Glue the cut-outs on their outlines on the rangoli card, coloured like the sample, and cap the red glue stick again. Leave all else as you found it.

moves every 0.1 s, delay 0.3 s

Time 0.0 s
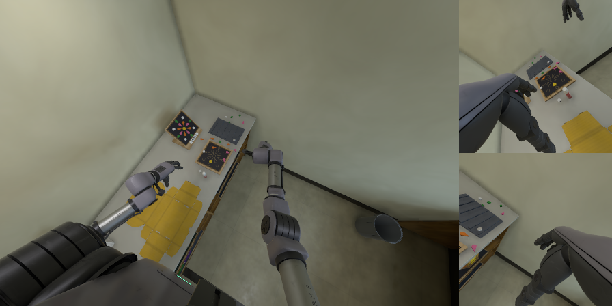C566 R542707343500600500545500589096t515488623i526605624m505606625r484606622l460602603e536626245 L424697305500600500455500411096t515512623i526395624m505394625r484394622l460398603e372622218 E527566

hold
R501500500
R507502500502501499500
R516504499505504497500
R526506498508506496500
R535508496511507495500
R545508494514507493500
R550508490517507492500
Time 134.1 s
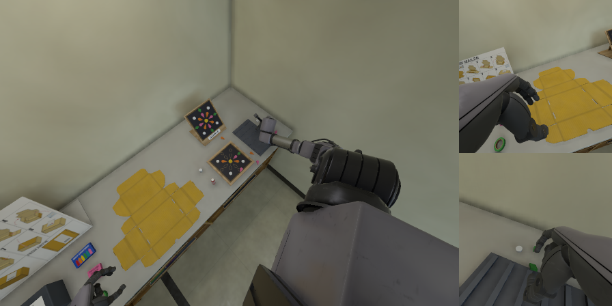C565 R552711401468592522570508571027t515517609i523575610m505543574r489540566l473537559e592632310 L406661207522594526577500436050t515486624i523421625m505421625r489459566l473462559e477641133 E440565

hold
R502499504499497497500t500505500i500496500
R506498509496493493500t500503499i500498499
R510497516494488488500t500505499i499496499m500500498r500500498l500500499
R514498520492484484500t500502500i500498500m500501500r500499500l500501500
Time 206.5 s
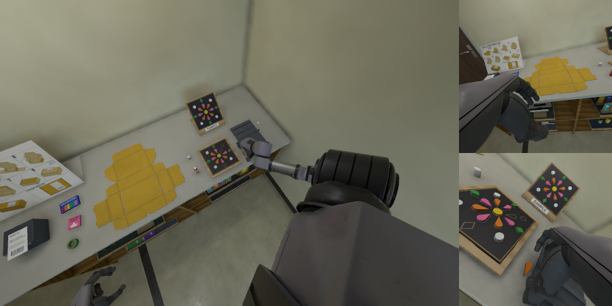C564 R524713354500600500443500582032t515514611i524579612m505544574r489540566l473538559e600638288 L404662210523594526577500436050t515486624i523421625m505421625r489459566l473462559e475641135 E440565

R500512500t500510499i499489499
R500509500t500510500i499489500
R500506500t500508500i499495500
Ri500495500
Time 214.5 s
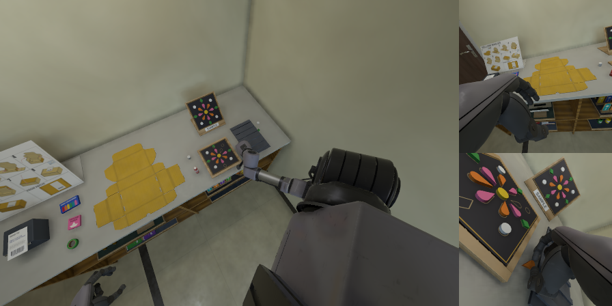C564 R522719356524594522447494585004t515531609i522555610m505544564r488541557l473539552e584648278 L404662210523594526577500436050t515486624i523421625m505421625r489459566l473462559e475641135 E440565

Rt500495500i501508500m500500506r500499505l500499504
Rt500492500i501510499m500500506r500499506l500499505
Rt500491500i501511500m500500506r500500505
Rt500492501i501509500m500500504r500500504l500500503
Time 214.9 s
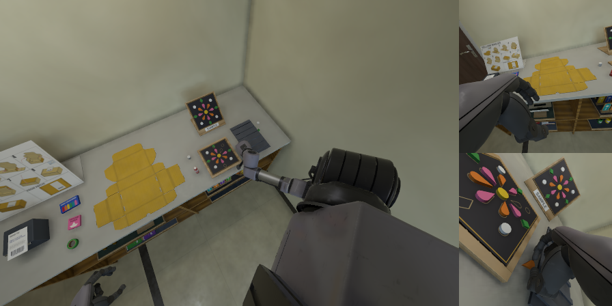C564 R522719356524594522447494585009t515528609i522560610m505544567r489540560l473538555e584648278 L404662210523594526577500436050t515486624i523421625m505421625r489459566l473462559e475641135 E440565

Rt501496500m500500503
Rt500500499
Rt500502499
hold
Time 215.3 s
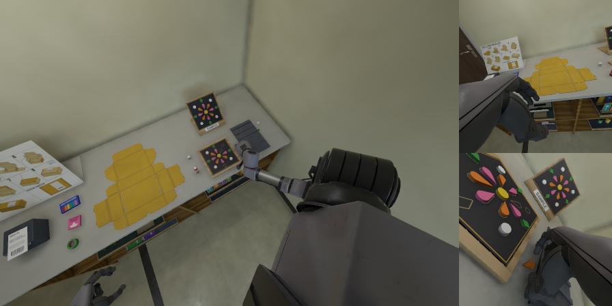C564 R522719356524594522447494585024t515519609i523572610m505544573r489540566l473538559e584648278 L404662210523594526577500436050t515486624i523421625m505421625r489459566l473462559e475641135 E440565

R500499500
R500496500
R500494500
R500494500497501503500
R500494501493502508500
R502493502489502512500
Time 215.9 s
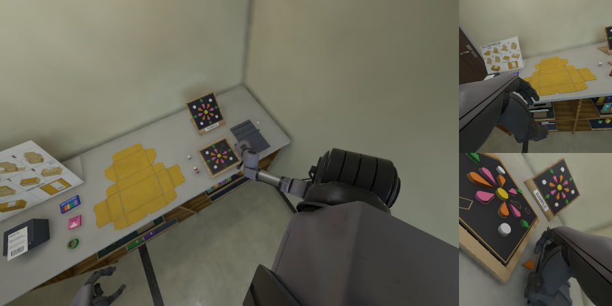C564 R522718356524594522447494585023t515521608i523572610m505544574r489540566l473538559e584648278 L404662210523594526577500436050t515486624i523421625m505421625r489459566l473462559e475641135 E440565

R502492501487502515500
R501492501489502513500
R501494500492501509500
R500497500495500505500
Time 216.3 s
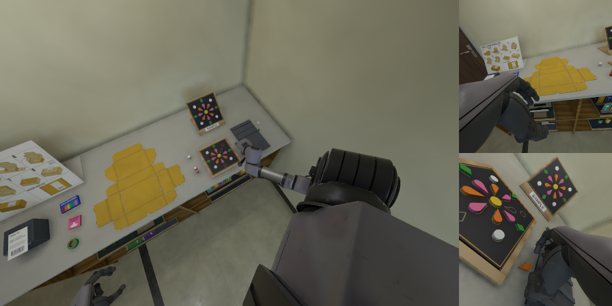C564 R522715356512599510450497586023t515521608i523572610m505544574r489540566l473538559e592644284 L404662210523594526577500436050t515486624i523421625m505421625r489459566l473462559e475641135 E440565

hold
hold
hold
hold
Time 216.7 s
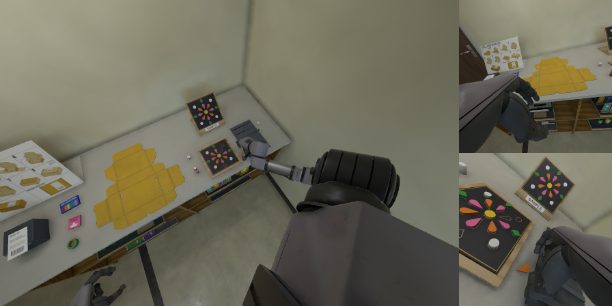C564 R522713356500600500451500587023t515521608i523572610m505544574r489540566l473538559e596641288 L405662210523594526577499436050t515486624i523421625m505421625r489459566l473462559e475641135 E440565

R499507500500495501500t500501500i500498500
R499513500500489501500t500505500i499495500
R499514500500490500500i499495500
R500511500500495500500i499495500
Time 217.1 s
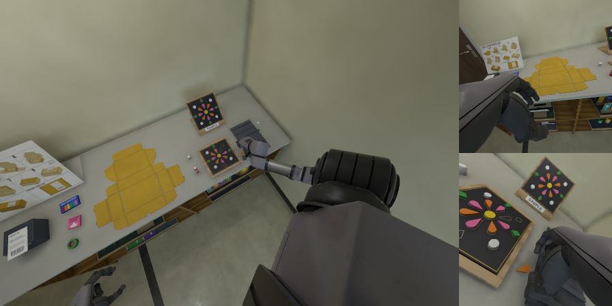C564 R521713356500600500450500587023t515521608i523572610m505544574r489540566l473538559e596641288 L404662210523594526577500436050t515486624i523421625m505421625r489459566l473462559e475641135 E440565

R499509499i499494500
R500506499t500501500i499494500
R500503500t500502500i499494500
Rt500503500i499494500
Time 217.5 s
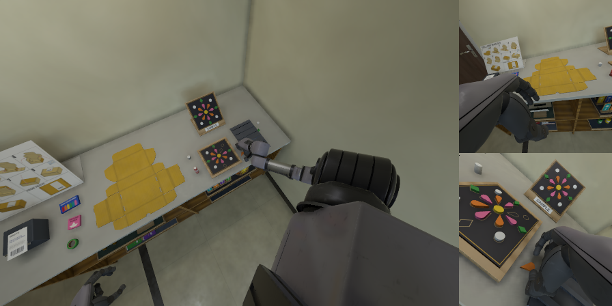C564 R521719356500600500441500580015t515525608i523566610m505544574r489540566l473538559e594641288 L404662210523594526577500436050t515486624i523421625m505421625r489459566l473462559e475641135 E440565

Rt500504500i499494500
Rt500504500i499494500
Rt500504500i499494499
Rt500500499i500499499
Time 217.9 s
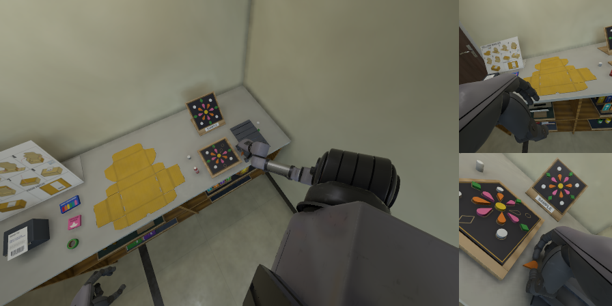C564 R521720356500600500441500580009t515528609i522559610m505544574r489540566l473538559e594642288 L404662210523594526577500436050t515486624i523421625m505421625r489459566l473462559e475641135 E440565

Rt501502498i500497497m500500499r500500499
Rt501504498i500496497m500500497r500500497l500500498
R500499500
R498490499500499500500t501506499i500494498m500500497r500500497l500500497
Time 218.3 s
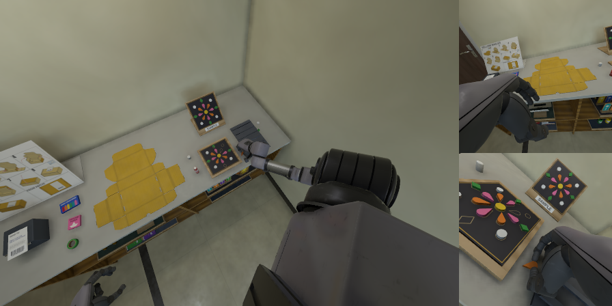C564 R521720356500600500441500580005t515530608i522555610m505544574r489540566l473538559e594642288 L404662210523594526577500436050t515486624i523421625m505421625r489459566l473462559e475641135 E440565

R493481497500498500500t501507498i500493497m500500497r500500497
R478477490500495500500t501508497i499492496m500500497l500500498
R461477483500491500500t501509497m500500497r500500497l500500498
R450480477500488500500
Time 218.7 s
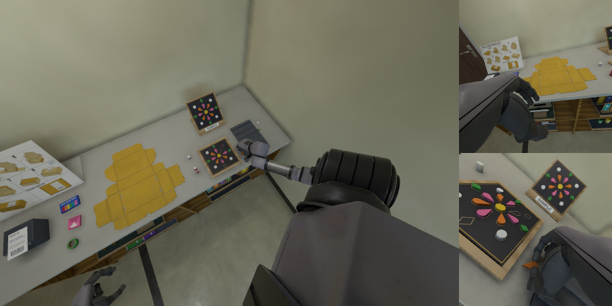C564 R520717356500600500440500580005t515530609i522555610m505544571r489540562l473538557e595641288 L404662210523594526577499436050t515486624i523421625m505421625r489459566l473462559e475641135 E440565

R445481476500487500500m500500497r500501497l500501498
R445484476500487500500
R444484476500486500500m500500497r500501498l500501498
R445486476499486500500
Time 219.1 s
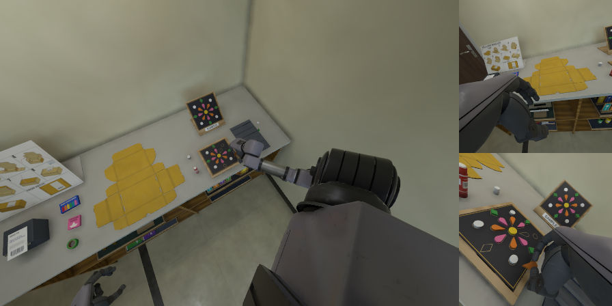C564 R504708348500600500430500571004t515530609i522554610m505544567r489540559l473538555e584647283 L404662210523594526577500436050t515486624i523421625m505421625r489459566l473462559e475641135 E440565

R445487475499487500500
R445490475500487500500m500501498r500501499l500501498
R444492475500486500500
R447494477500487500500
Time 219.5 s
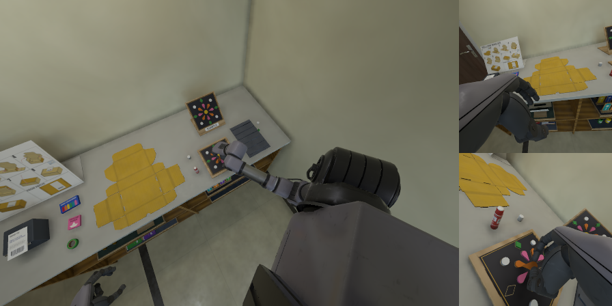C564 R480702338500600500417500556004t515530609i522555610m505544564r488541557l473539552e562653274 L404662210522594526577500436050t515486624i523421625m505421625r489459566l473462559e475641135 E440565

R456496481500489500500
R471502487500493500500
R485508493
R495509497500499501500
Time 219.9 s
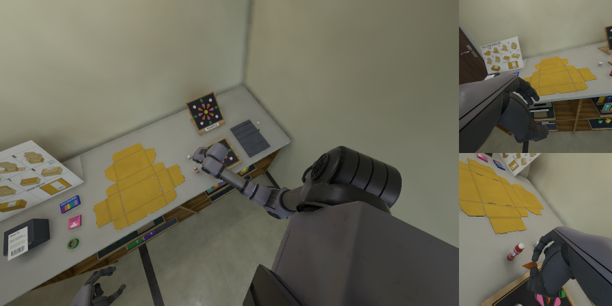C564 R458698328500600500408500539005t515530609i522555610m505545562r488542556l472540551e541653268 L404662210522594526577500436050t515486624i523421625m505421625r489459566l473462559e475641135 E440565

hold
R501503500
hold
R501499500
